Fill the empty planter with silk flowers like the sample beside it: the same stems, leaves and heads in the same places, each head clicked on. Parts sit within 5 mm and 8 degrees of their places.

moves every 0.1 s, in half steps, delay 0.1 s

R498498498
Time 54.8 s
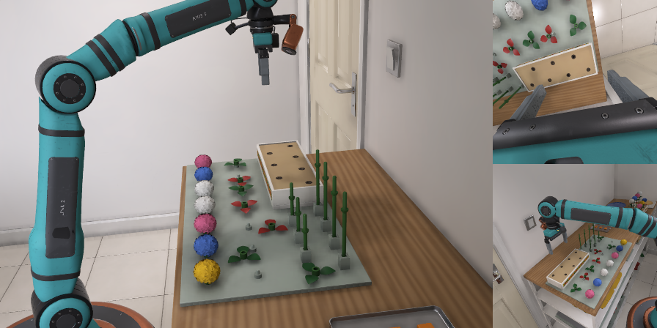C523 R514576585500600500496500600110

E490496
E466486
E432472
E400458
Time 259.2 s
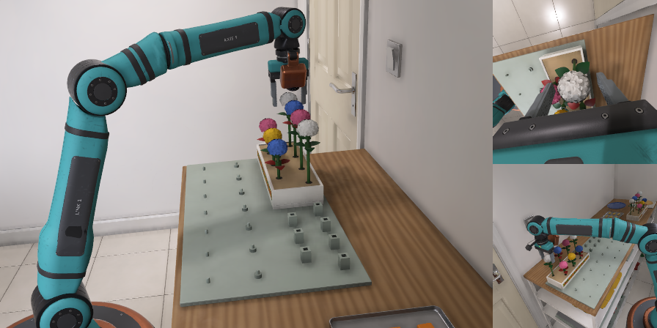C523 R531599597500600500600500509075

R496442496
R488416477
R478404454
R467408425
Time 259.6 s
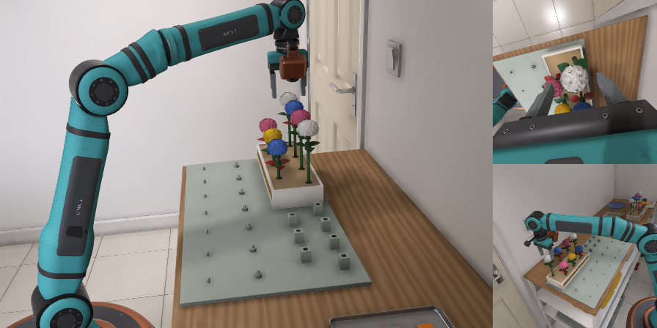C523 R531588595500600500600500510075

R459422408
R454438395
R452446391
R452452387
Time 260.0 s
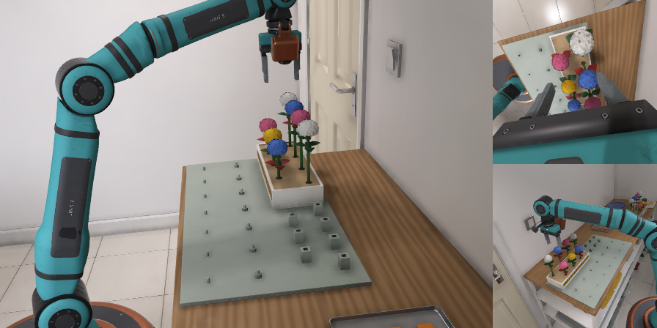C523 R524575578500600500600500509075

R451458385
R451462385
R450466389
R459472406
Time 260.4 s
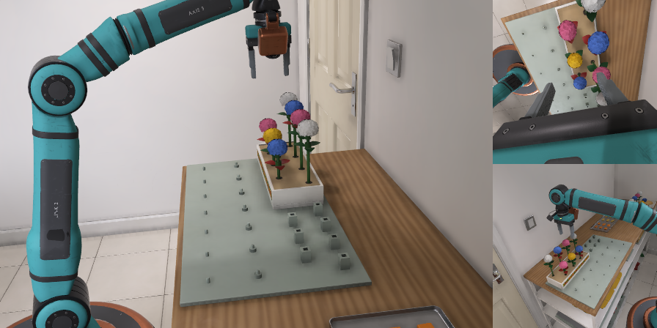C523 R516568560500600500600500509075

R467480427
R480486456
hold
hold
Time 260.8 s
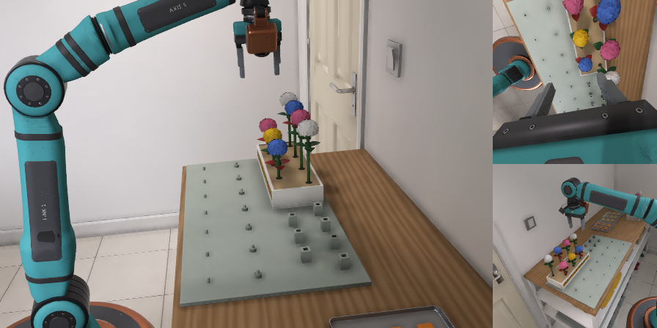C523 R510564546500600500600500510075

hold
hold
hold
hold
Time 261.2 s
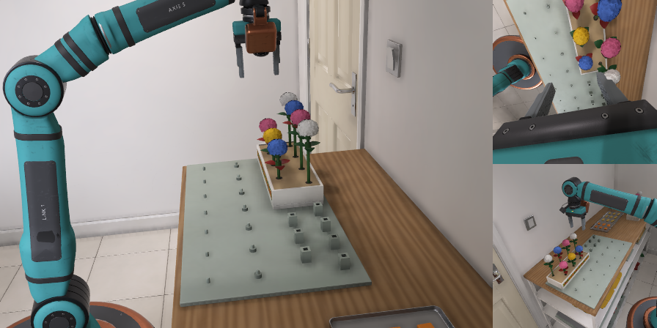C523 R510564546500600500600500509075

hold
hold
hold
hold
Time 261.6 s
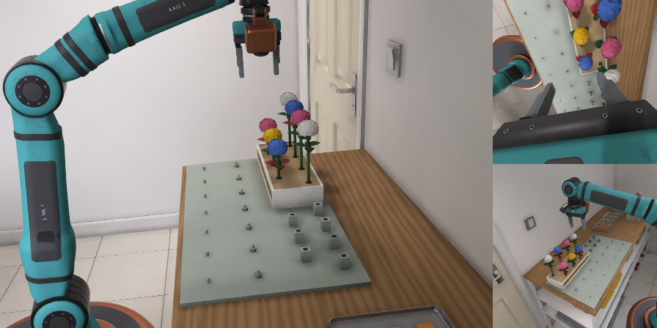C523 R510564546500600500600500509075

hold
hold
hold
hold
